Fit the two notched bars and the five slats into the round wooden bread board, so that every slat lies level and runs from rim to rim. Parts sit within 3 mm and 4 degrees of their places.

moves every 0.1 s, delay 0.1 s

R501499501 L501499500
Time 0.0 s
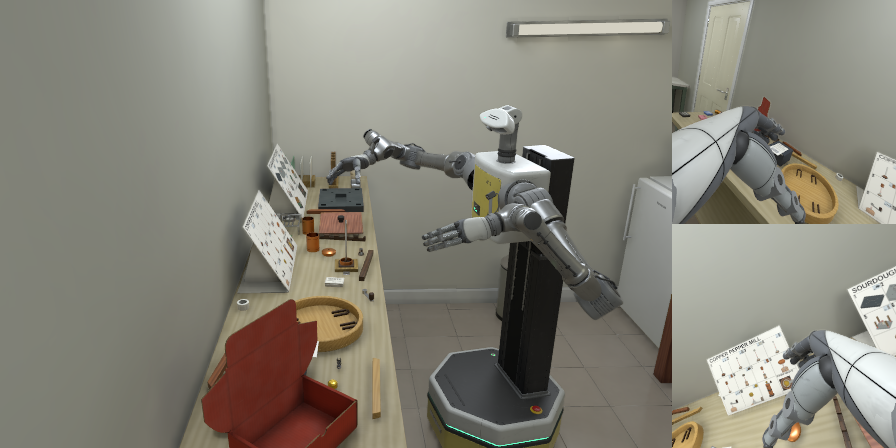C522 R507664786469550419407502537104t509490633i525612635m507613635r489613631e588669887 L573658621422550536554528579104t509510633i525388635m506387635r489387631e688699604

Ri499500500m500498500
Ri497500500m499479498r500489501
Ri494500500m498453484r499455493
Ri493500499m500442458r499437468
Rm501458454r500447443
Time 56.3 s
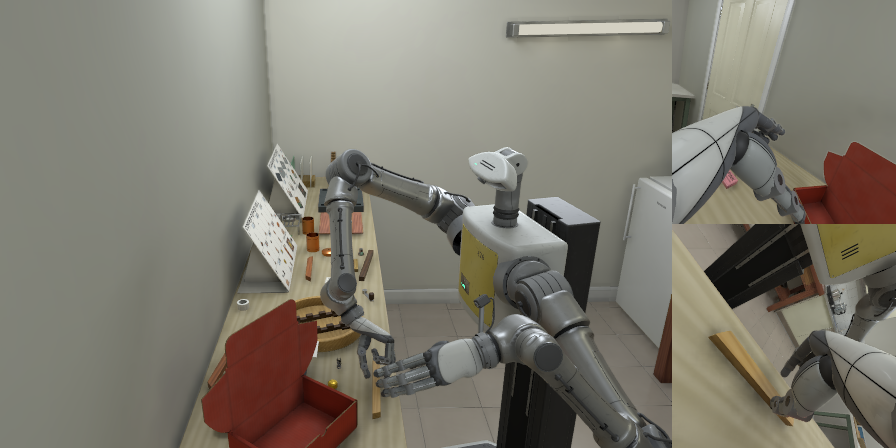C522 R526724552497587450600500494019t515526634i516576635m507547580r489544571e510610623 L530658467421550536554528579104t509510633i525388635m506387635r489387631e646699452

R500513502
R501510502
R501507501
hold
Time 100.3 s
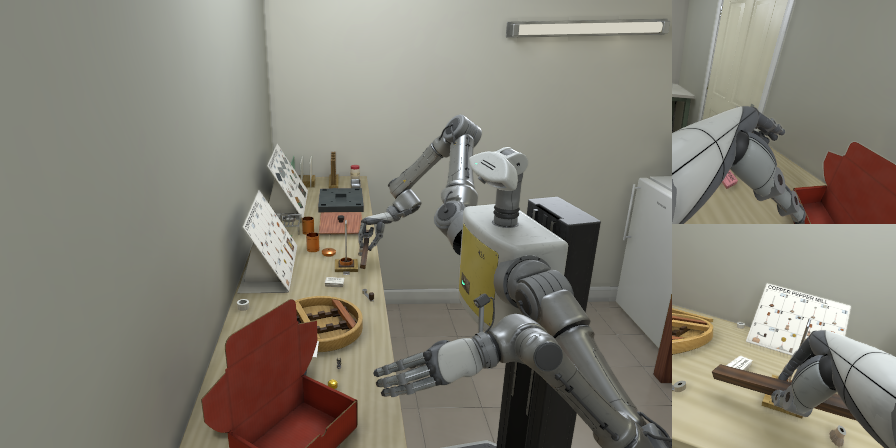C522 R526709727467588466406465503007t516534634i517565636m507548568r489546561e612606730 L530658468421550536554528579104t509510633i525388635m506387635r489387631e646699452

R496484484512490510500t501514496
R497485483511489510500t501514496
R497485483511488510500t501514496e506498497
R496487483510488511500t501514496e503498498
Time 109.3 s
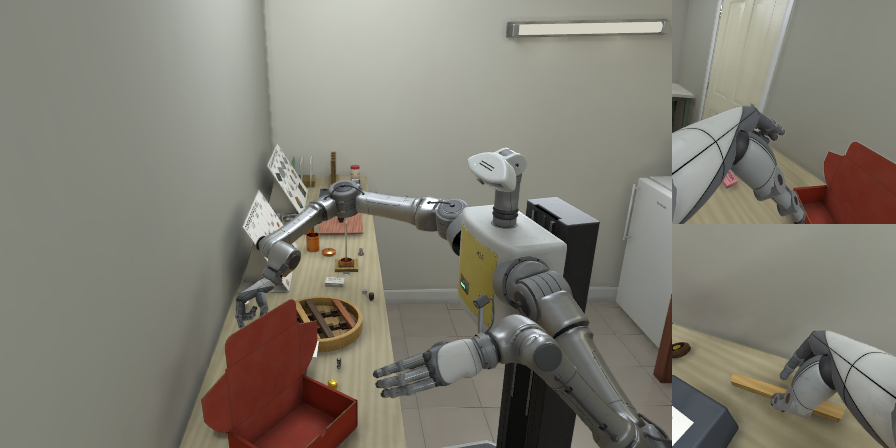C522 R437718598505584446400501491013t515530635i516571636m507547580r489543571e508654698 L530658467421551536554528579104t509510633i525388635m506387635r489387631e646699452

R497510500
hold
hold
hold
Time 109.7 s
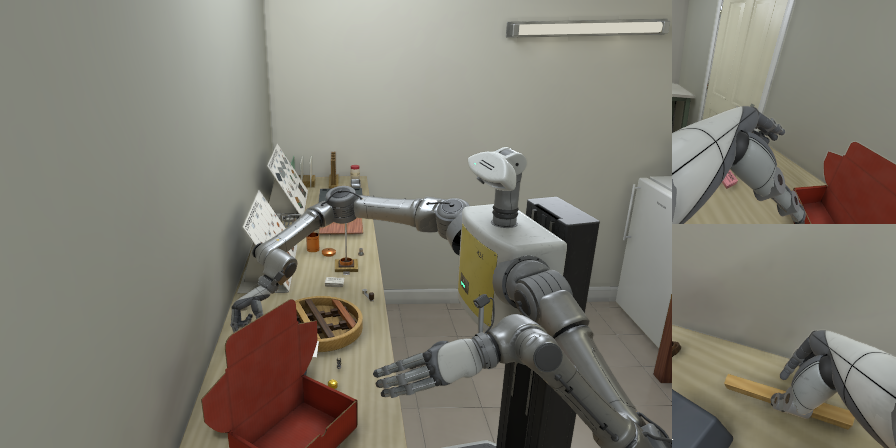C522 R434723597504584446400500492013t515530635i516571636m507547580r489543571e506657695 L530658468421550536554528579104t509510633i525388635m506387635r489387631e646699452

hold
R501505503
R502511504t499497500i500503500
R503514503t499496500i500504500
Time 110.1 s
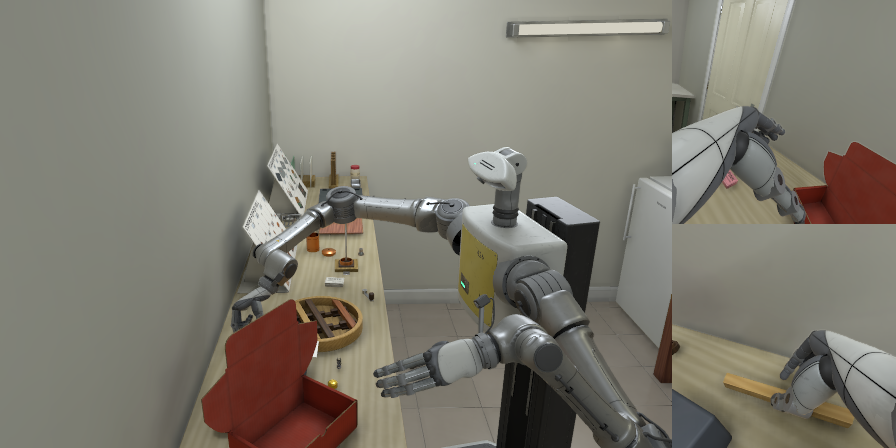C522 R435725598504584446400500492013t515530635i516572636m507547580r489543571e506659695 L530658467421550536554528579104t509510633i525388635m506387635r489387631e646699452

R502513501
R501510500
R501508501
hold
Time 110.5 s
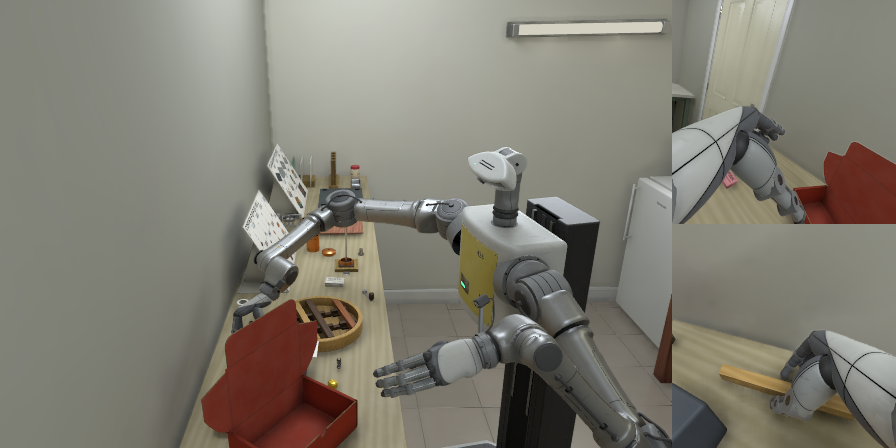C522 R435730598504584446400500493019t515526635i516575636m507547580r489543571e506661695 L530658467421550536554528579104t509510633i525388635m506387635r489387631e646699452

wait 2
R501499500
Rt501504500i500497500
Rt501507500i500494500
Rt501507500
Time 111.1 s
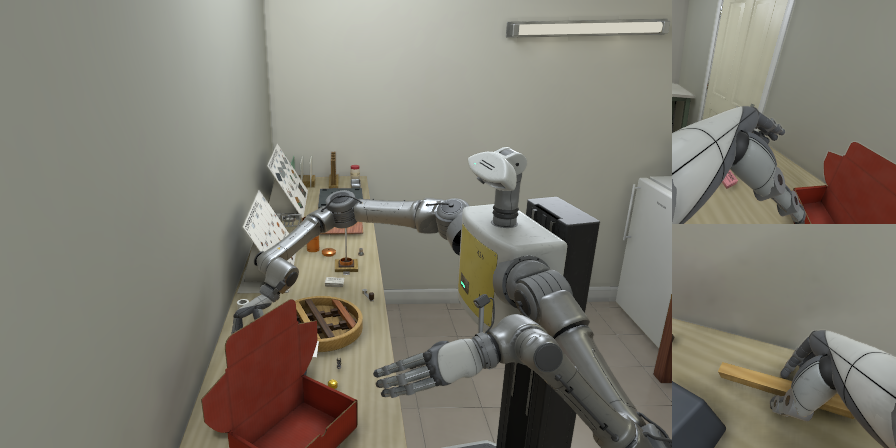C522 R435731598504584446400500492018t515527635i516575636m507547580r489543571e506662695 L530658468421550536554528579104t509510633i525388635m506387635r489387631e646699452

Rt501506500i500494500
Rt501505500i501494500
Rt500504499i500495499
Rt501509497i502490497m500500498r500501497
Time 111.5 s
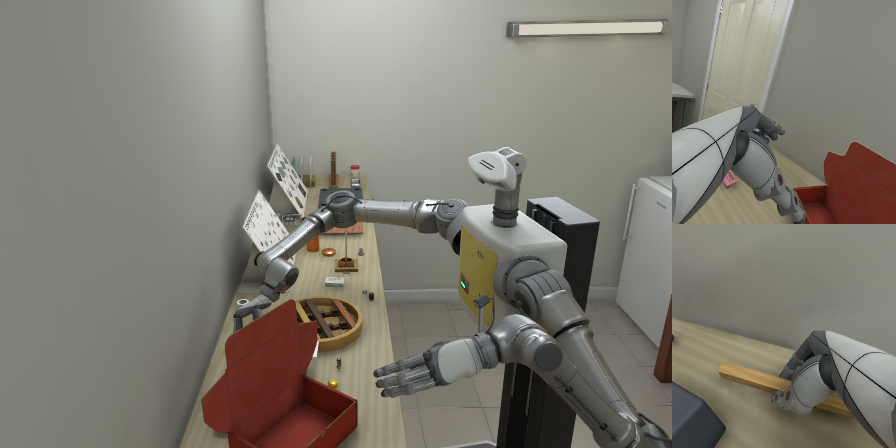C522 R435731598504584446400500492007t516534635i517568636m507547580r489543571e506662695 L530658468421550536554528579104t509510633i525388635m506387635r489387631e646699452

Rt501514495i502486495m500500496r500500497
R501498501t501514495r500500497
R501494501t501515496i502486496m500500497r500500497
R501489501t501515496m500500497r500500497
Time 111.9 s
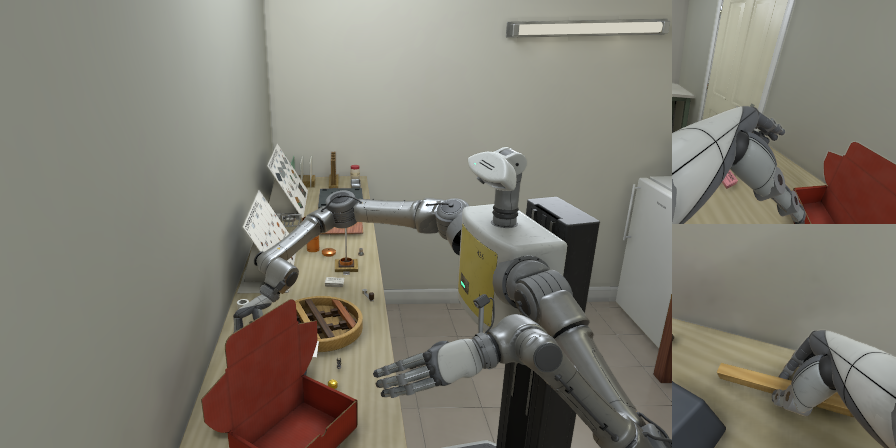C522 R435730598504584446400500493005t516535634i517566635m507547576r489543568e506661695 L530658468421550536554528579104t509510633i525388635m506387635r489387631e646699452

R501485501t501515496m500500497r500500497
R501484501t501514495i502486495m500500497r500501497
R501489501t501514496m500500497r500501497
Rt501514496m500500497r500501497
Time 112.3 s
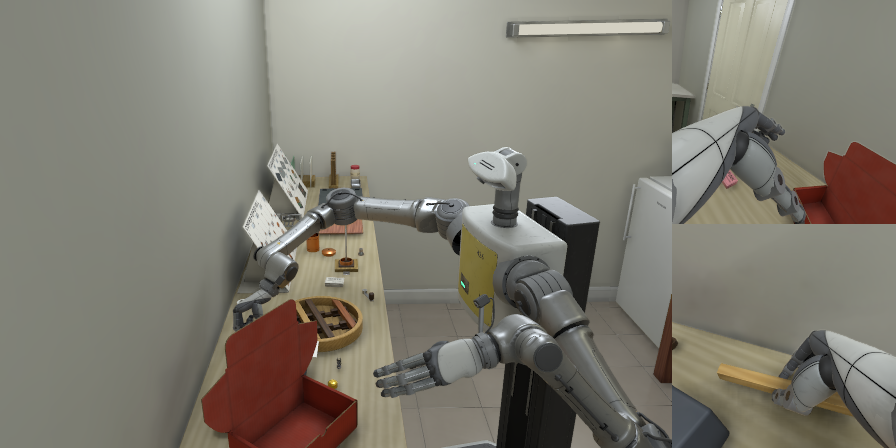C522 R435725598504584446400500493005t516535634i517566636m507547573r489544564e506658696 L530658468421550536554528579104t509510633i525388635m506387635r489387631e646699452

R501498501t501515496m500500497r500501497
Rt501515496m500500497
Rt501515495m500501498r500501499
Rt501515495r500501499
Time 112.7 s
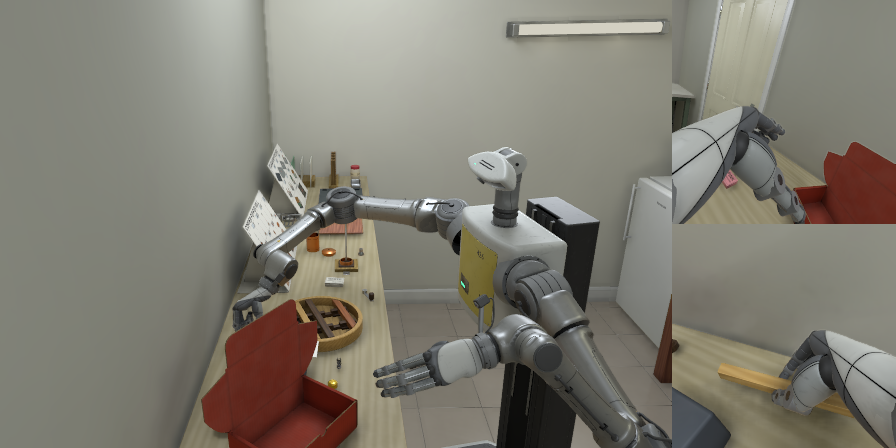C522 R435724598504584446400500493005t516535634i517566635m507547569r489545561e506658696 L530658468421550536554528579104t509510633i525388635m506387635r489387631e646699452

R502493501t501515495m499501499
R504482502t501514496
R509470505500499500500t501514496
R517463510500498501500t501514496
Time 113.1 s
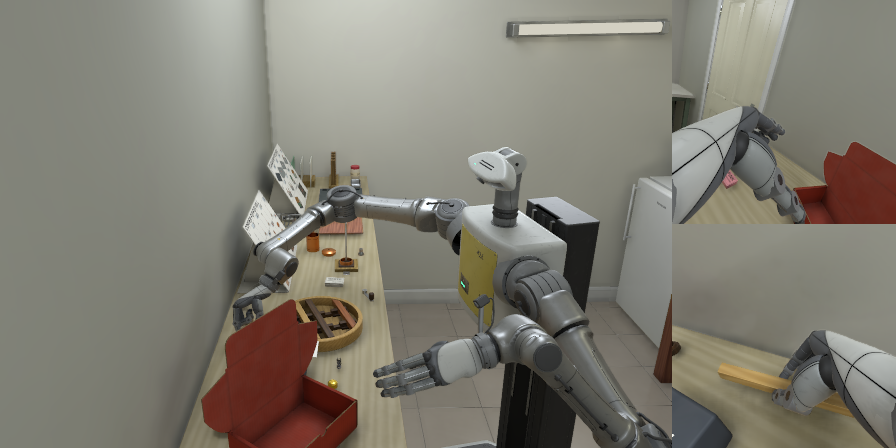C522 R435720598504584446400500492006t516536634i517567635m507548568r489546560e508655698 L530658468421550536554528579104t509510633i525388635m506387635r489387631e646699452

R527461516500496502500t501514495
R537465521500495502500t501514495
R543472524500494502500t501514496e526478533
R547479526500494502500t501514496
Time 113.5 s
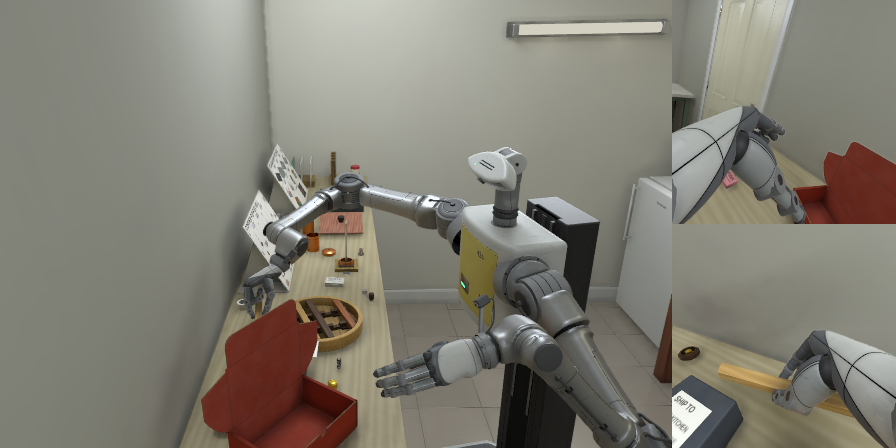C522 R448705605504584446401496487006t516535634i517566635m507548568r489546560e517645710 L530658468421550536554528579104t509510633i525388635m506387635r489387631e646699452

R549487527499493502500t501514496
R551493528499493502500t501515496
R551499529500493502500t501515496
R551504528500492503500t501515496
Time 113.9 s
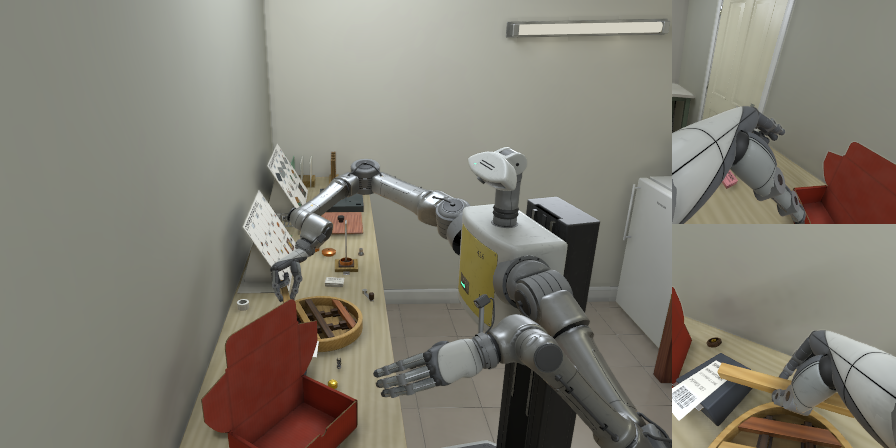C522 R465700615505584446402492480006t516535634i517566635m507548568r489546560e528640722 L530658468421550536554528579104t509510633i525388635m506387635r489387631e646699452

R549511527499492503500t501514495
R546518526499493502500t501514495
R539524522499494501500t501514495
R530529516499496501500t501514496
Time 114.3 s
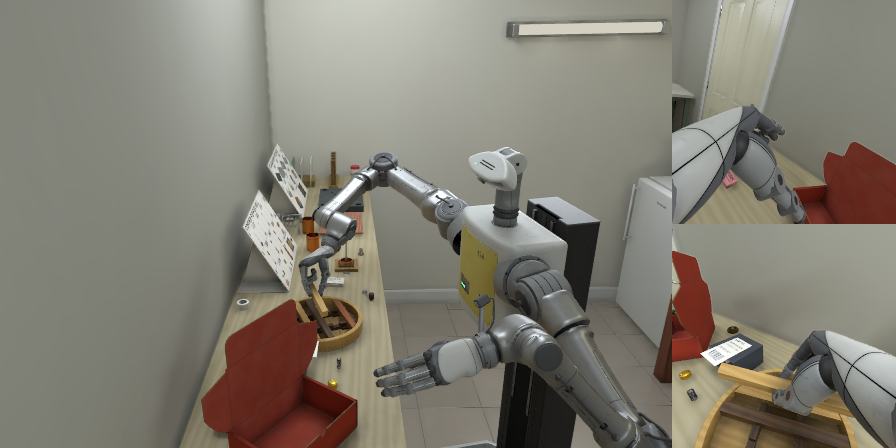C522 R486704626506584446405488470006t516535634i517566635m507548568r489546560e545638733 L530658468421550536554528579104t509510633i525388635m506387635r489387631e646699452

R519530509t501514496
R509527504500499500500t501514496
R504519501t501515496
R502508500t501515496
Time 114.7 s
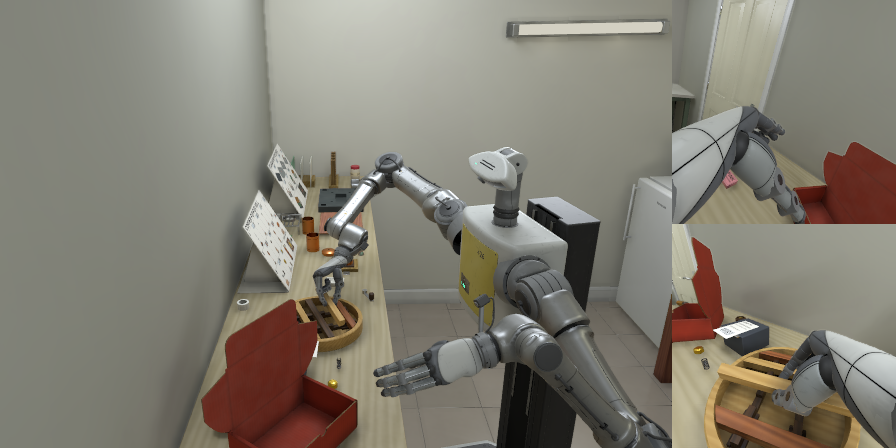C522 R494716630507584446407486467006t516535634i517566635m507548568r489546560e549641736 L530658468421550536554528579104t509510633i525388635m506387635r489387631e646699452

Rt501515496
Rt501515496
R501499500t501515495
R501502500t501515495
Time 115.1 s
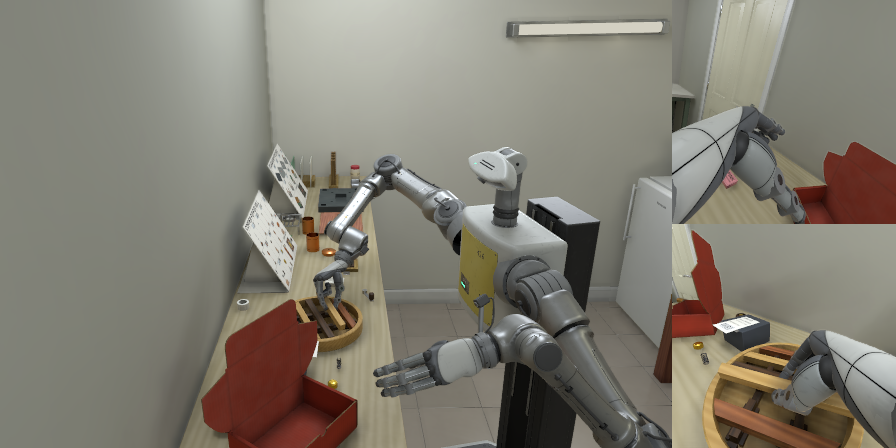C522 R495718630507584446407486467006t516535634i517566635m507548568r489546560e549642736 L530658468421550536554528579104t509510633i525388635m506387635r489387631e646699452

R502506501501499500500t501515495
R502507501t501514496
R502504499t501514496
R502503498t501514496
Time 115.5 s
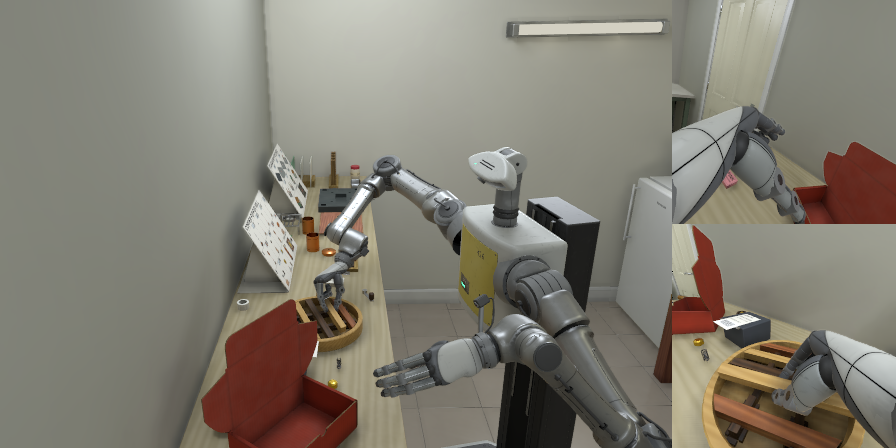C522 R495720631507584447407486466006t516535634i517566635m507548568r489546560e548643736 L530658468421550536554528579104t509510633i525388635m506387635r489387631e646699452

R502503500498500500500t501515495
R501503501t501515495
R501504502t501515495
R502504502499500499500t501514496
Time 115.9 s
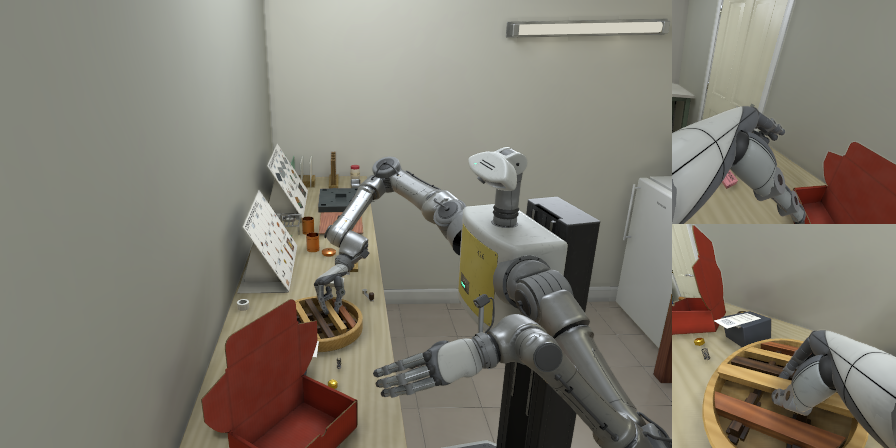C522 R495722630507583445407486466006t516536634i517566635m507548568r489546560e548644736 L530658468421550536554528579104t509510633i525388635m506387635r489387631e646699452

R502503501t501514496
R503502501t501514496
R505502501t501515496
R504501501501500498500t501515496e497494498
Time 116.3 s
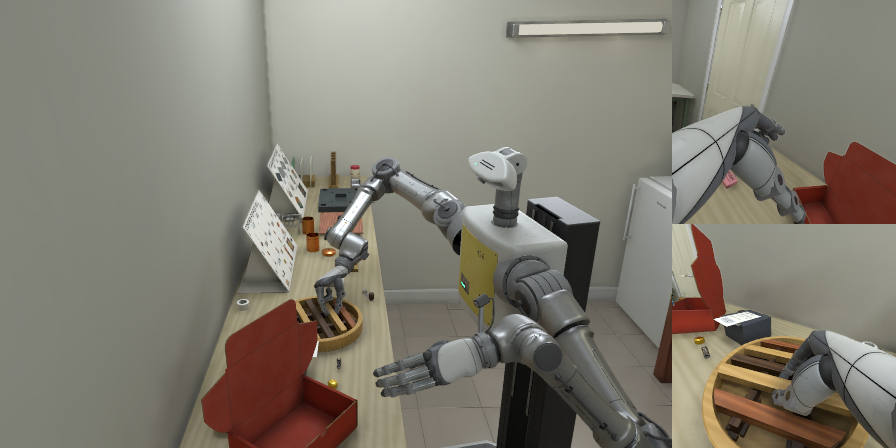C522 R496724631508583445407487466006t516535634i517566635m507548568r489546560e548645736 L530658468421550536554528579104t509510633i525388635m506387635r489387631e646699452

R501502500503500494500t501514495
R498502499504500491500t501513495
R498503499503500492500t501513495
R498502500502500495500t501513496
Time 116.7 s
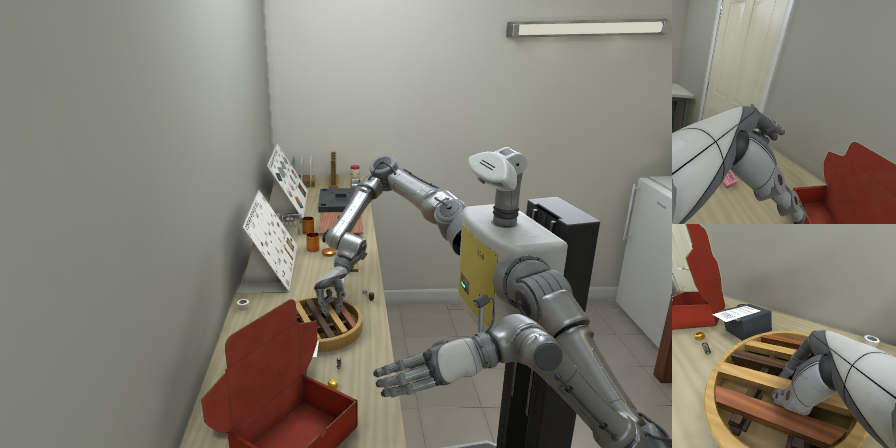C522 R496725631516584448406497466005t516536634i517567635m507548568r489546560e544641733 L530658468421550536554528579104t509510633i525388635m506387635r489387631e646699452

R500501500t501514496
R501500500500500499500t501514496
Rt501514496
Rt501514496
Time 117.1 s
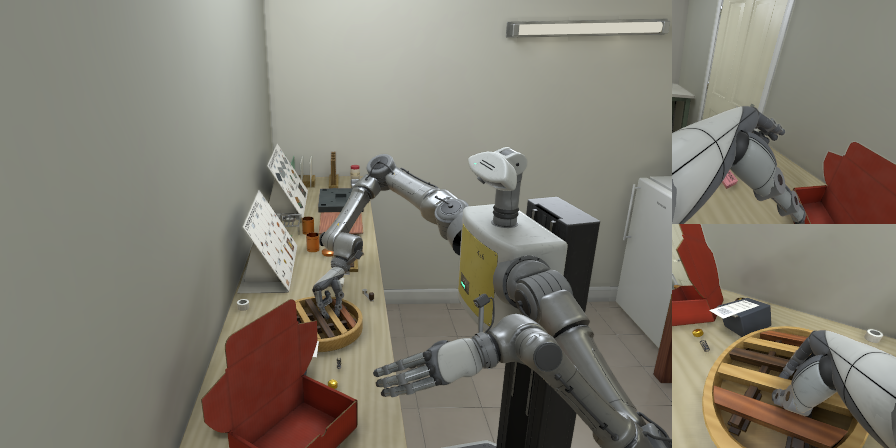C522 R496725631519584449406500466006t516536634i517567635m507548568r489546560e543641732 L530658468421550536554528579104t509510633i525388635m506387635r489387631e646699452

Rt501514496
Rt500507498i501493498
R502499501t500500499i500499500
Rt500499500i500501500
hold
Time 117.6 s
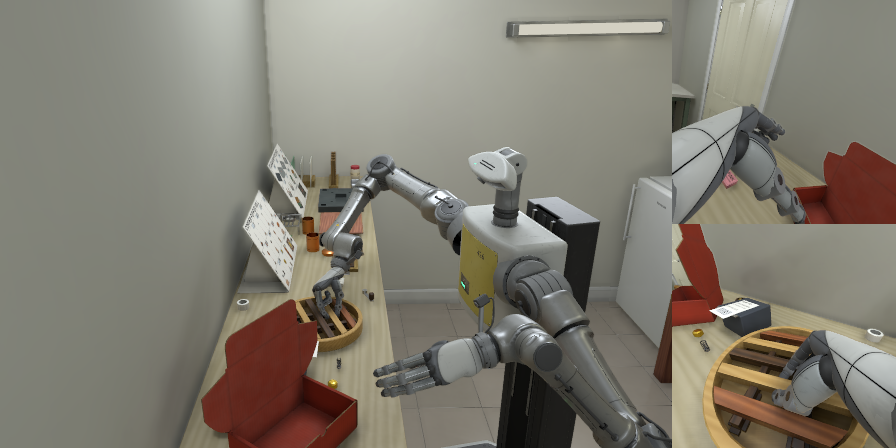C522 R496725631519584449406500466007t516535634i517567635m507548568r489546560e543641733 L530658468421550536554528579104t509510633i525388635m506387635r489387631e646699452

Rt500499500i500501500
hold
Rt500498500i500503500
R501499500t500501500i500500499
R501493500t500497500i500503500m500500502r500499502
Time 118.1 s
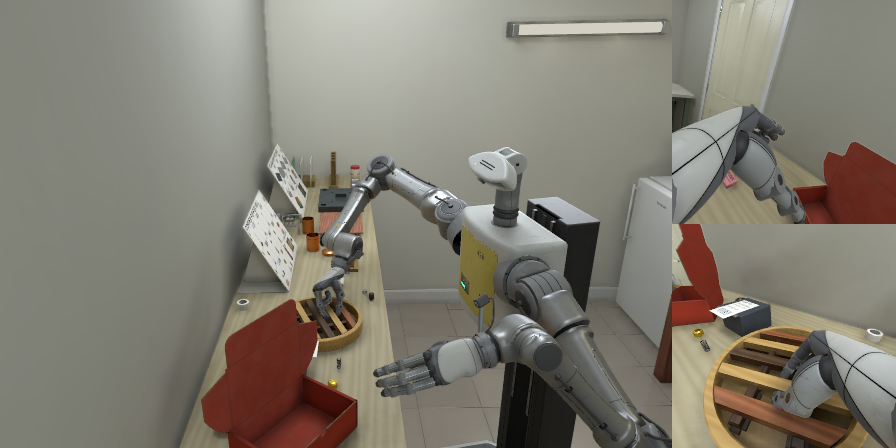C522 R496725631519584449406500466010t516533634i517570636m507548568r489546560e543641733 L530658468421550536554528579104t509510633i525388635m506387635r489387631e646699452

R501483500t499493500i500506500r500499505
R503472501t499492500m500499507r500497507
R505463502m500499505r500498507
R510459504m500500507r500499506
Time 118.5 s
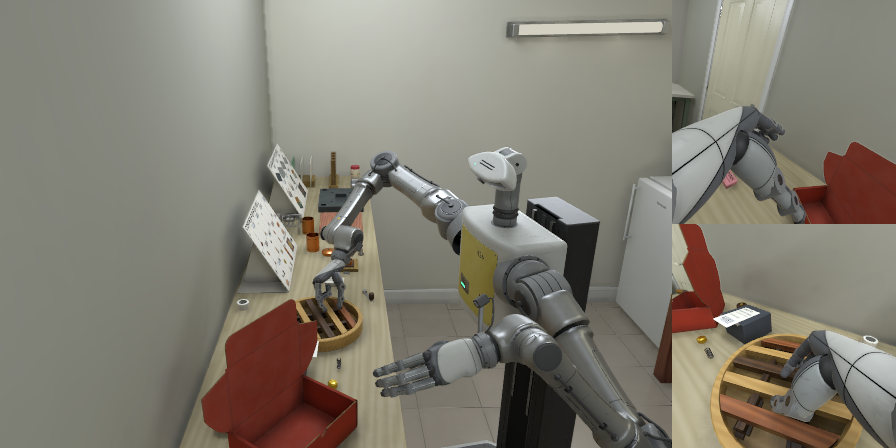C522 R496715631519584449406500466020t514526634i517576635m507547573r489543567e548637735 L530658468421550536554528579104t509510633i525388635m506387635r489387631e646699452

R514458508m500500502
R519464510m500500502r500500502
R522472511m500500502r500500501
R521480510
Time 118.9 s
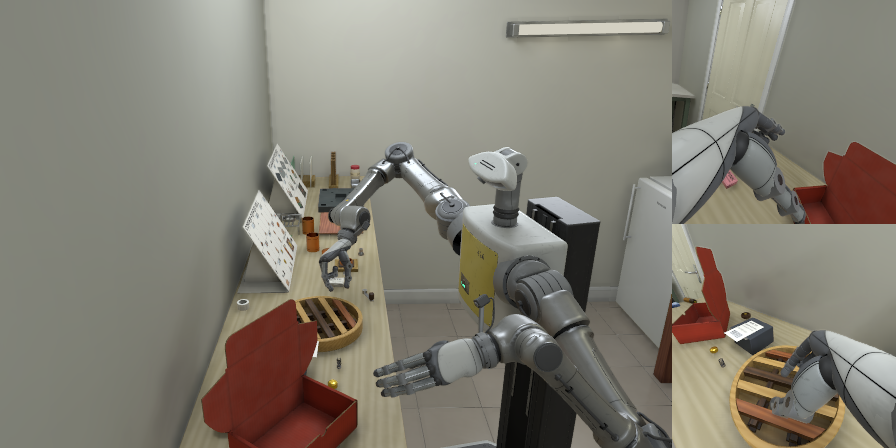C522 R502701634518584449406500466021t514525634i517577635m507547576r489543571e558632738 L530658468421550536554528579104t509510633i525388635m506387635r489387631e646699452

R518487509m500500502
R512492506m500500502
Rm500500502
Rm500500502
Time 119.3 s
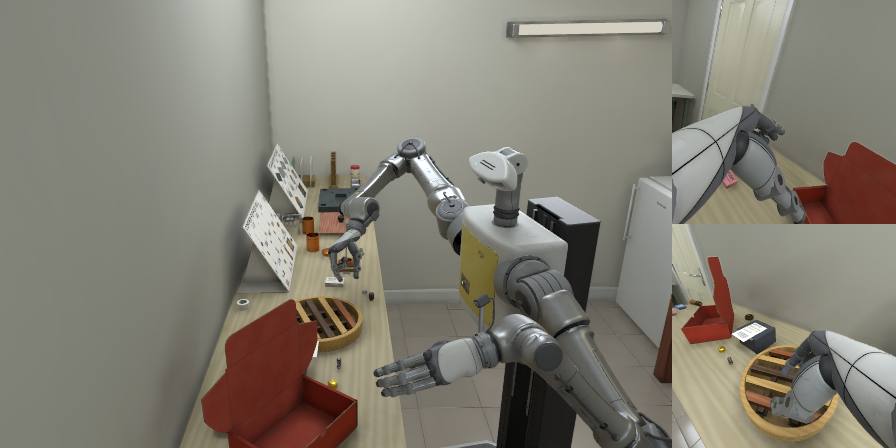C522 R509696637519584449406500466021t514525634i517577635m507547579r489544571e569628740 L530658468421550536554528579104t509510633i525388635m506387635r489387631e646699452

hold
hold
hold
hold
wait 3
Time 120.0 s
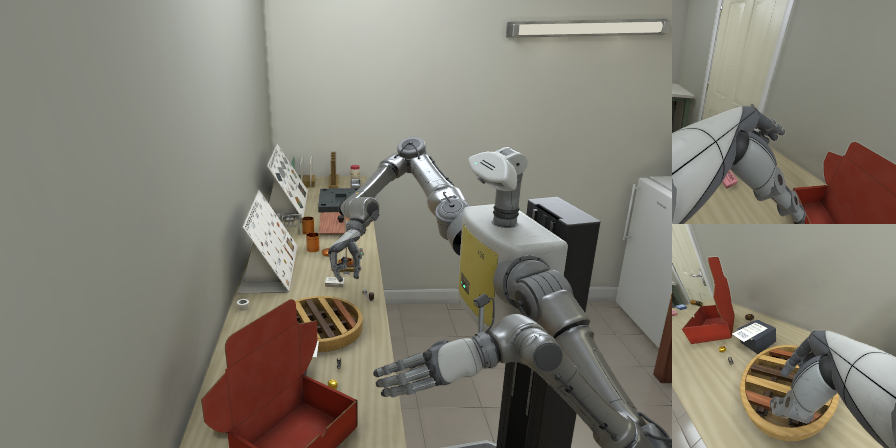C522 R509696637519584449406500466020t514525634i517577635m507547580r489544571e569628740 L530658468421550536554528579104t509510633i525388635m506387635r489387631e646699452

R501499501
hold
hold
hold
hold
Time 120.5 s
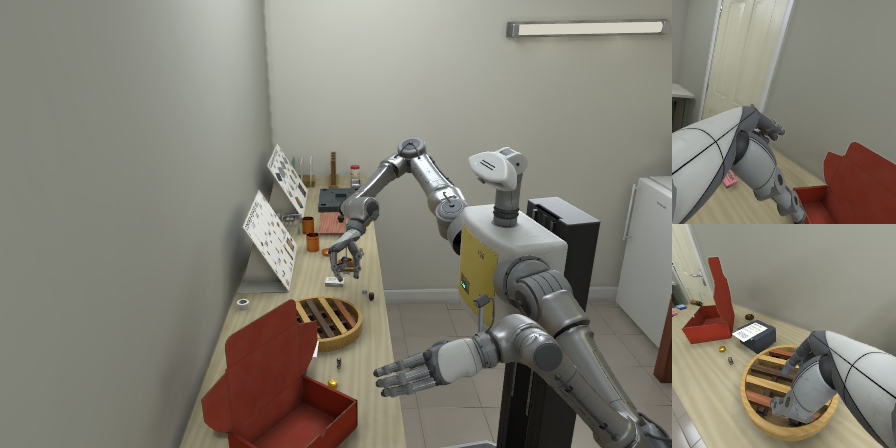C522 R509696637519584449406500466020t514525634i517577635m507547580r489544571e569628740 L530658468421550536554528579104t509510633i525388635m506387635r489387631e646699452

hold
hold
hold
hold
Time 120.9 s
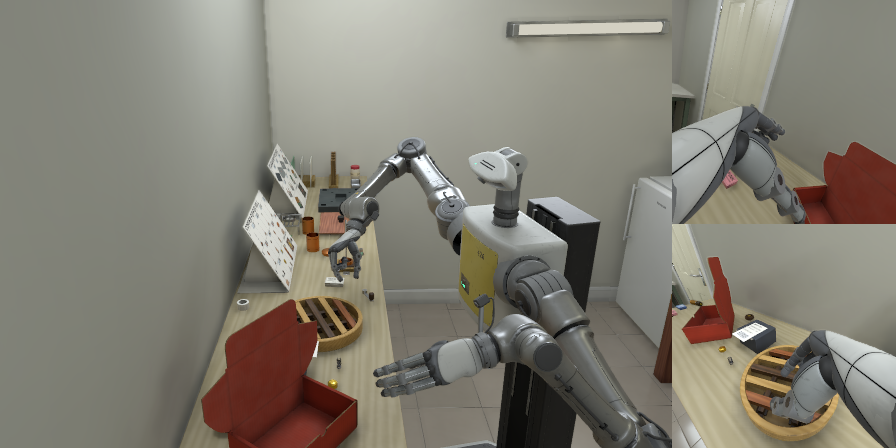C522 R509696637519584449406500466020t514525634i517577635m507547580r489544571e569628740 L530658468421550536554528579104t509510633i525388635m506387635r489387631e646699452

done
